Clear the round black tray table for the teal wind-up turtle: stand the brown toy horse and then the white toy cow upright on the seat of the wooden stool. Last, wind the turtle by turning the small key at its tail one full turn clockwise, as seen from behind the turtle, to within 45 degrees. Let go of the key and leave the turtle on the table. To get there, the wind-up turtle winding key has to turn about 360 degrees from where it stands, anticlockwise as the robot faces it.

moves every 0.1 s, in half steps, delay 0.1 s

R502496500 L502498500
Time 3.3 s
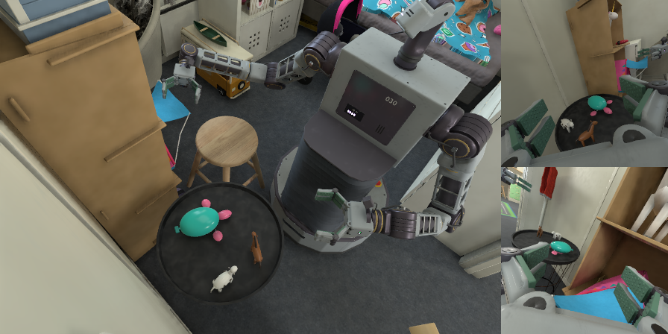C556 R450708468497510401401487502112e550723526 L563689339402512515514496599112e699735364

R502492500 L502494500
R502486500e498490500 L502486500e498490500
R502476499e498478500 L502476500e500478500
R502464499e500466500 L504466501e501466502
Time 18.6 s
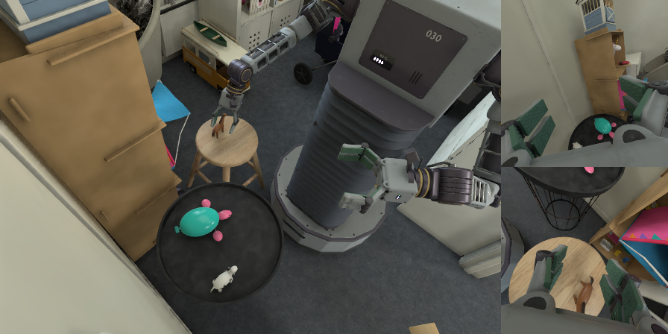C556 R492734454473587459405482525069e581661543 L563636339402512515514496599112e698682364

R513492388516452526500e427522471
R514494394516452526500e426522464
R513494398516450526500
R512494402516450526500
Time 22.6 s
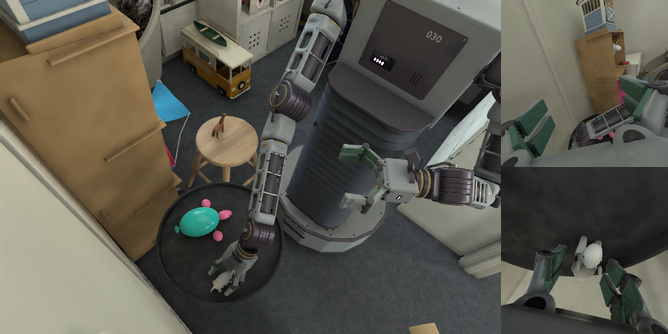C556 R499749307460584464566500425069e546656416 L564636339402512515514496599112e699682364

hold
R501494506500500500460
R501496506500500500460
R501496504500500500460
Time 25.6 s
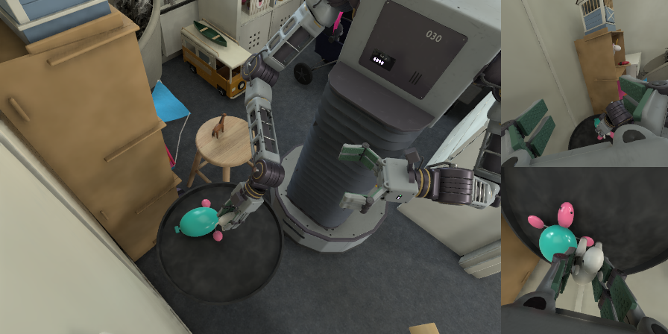C556 R502729354452584474546499411039e525671467 L564636339402512515514496599112e699682364

R503502622502520500500
R505502622502522500500
R505504622502522500500e496484589
R503502620500522500500
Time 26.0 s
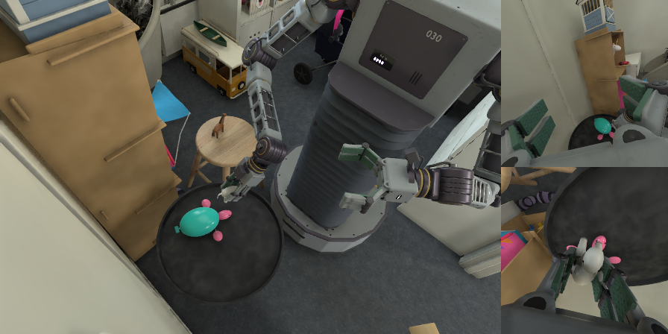C556 R503730380449584482532499405039e525671488 L564636339402512515514496599112e699682364

R503502622500522498500
R505502622502522499500
R505504622502522500500
R503502622502522500500e494448579
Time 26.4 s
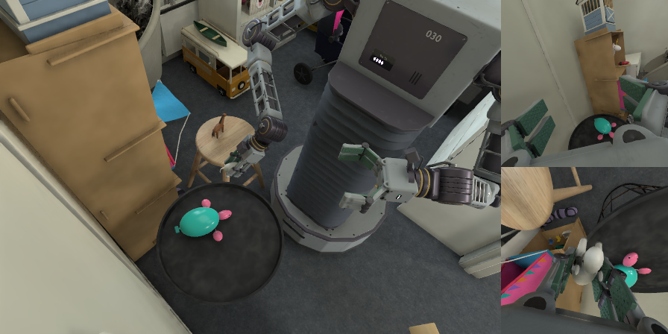C556 R504730406447584490517499402039e525665508 L564636339402512515514496599112e699682364

R503502622502520500500e491438576
R503502620502520500500e492432572
R505502620502520500500e489424565
R505500620502518500500
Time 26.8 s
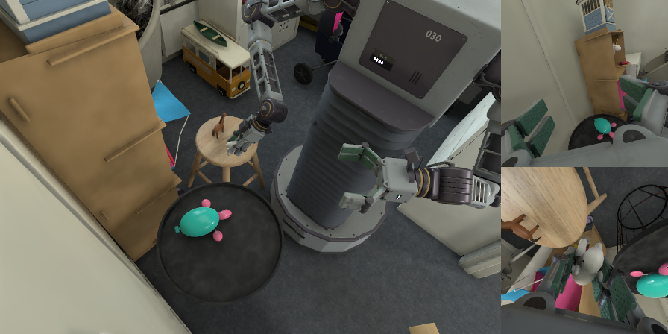C556 R505731432446584498503499400039e523651525 L563636339402512515514496599112e699682364

R505504620500516500500
R506514618500516500500
R506530608502516500500
R505560577502514500500
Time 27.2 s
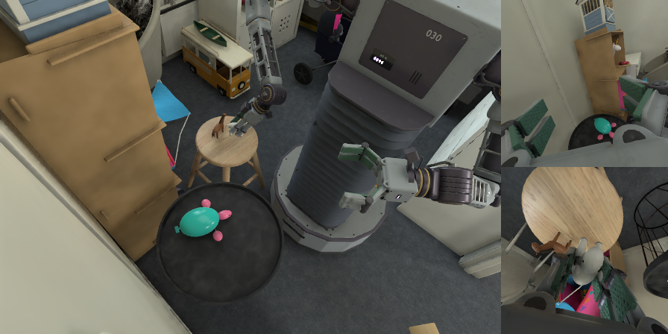C556 R506734458446584504491499400039e520631536 L563636339402512515514496599112e699682364

R504584544502512500500
R504584519500508500500
R503568505500504500500
R502550500500502500500
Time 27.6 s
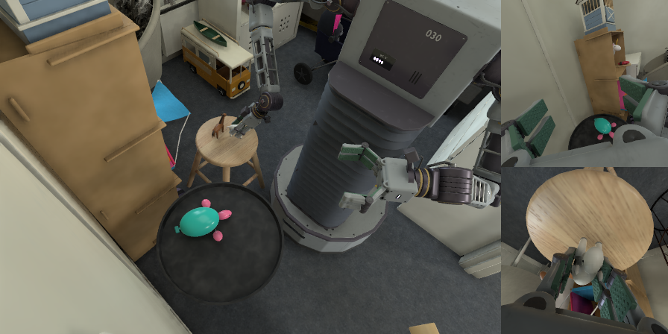C556 R507751466447584509483500401039e524637538 L563636339402512515514496599112e699682364

R502532499
R502512499
hold
hold
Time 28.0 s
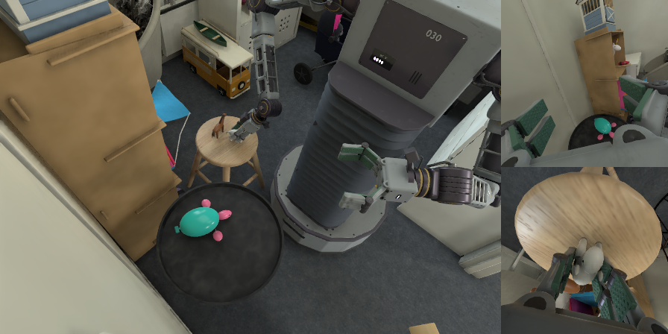C556 R507757466447584509482500402039e528644537 L563636339402512515514496599112e699682364

R502498500e495500497
R502504500e495502495
R500508500e501506496
R500508500
R502508500
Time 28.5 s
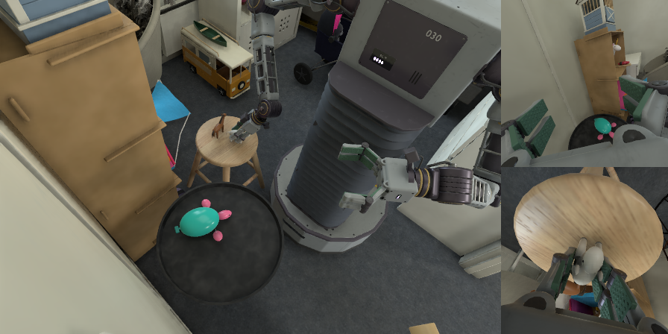C556 R507759466447584509483500402039e528644536 L563636339402512515514496599112e699682364

R502508500
R502496500
hold
hold
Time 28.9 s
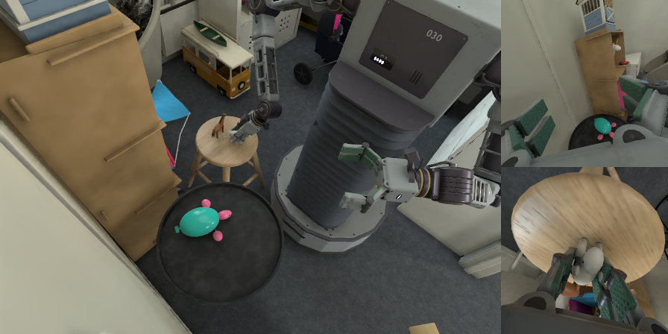C556 R507760466446584509483500402039e528645536 L564636339402512515514496599112e699682364

hold
hold
hold
R502498500500500500530
hold
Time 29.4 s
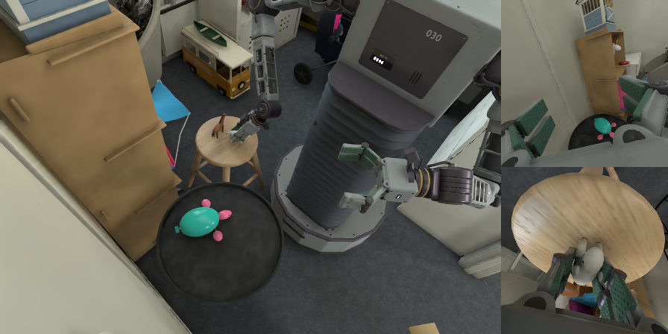C556 R507759466447584509482500402039e528645536 L563636339402512515514496599112e699682364

hold
hold
hold
hold
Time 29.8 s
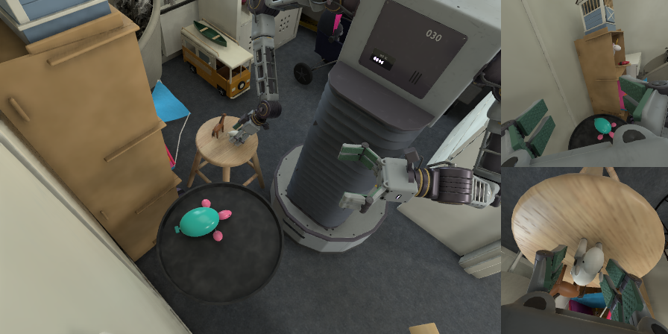C556 R507760466447584509482500402069e528645536 L563636339402512515514496599112e699682364

R504488499
R511466498
R517442496
R522418493
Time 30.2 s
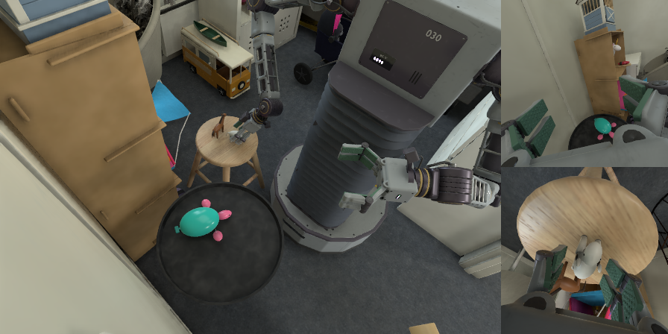C556 R508755466447584509482500402069e527643536 L563636339402512515514496599112e699682364

R520410476500500500540
R507422442500496500540
R494446410502492500540
R480470391502488500500
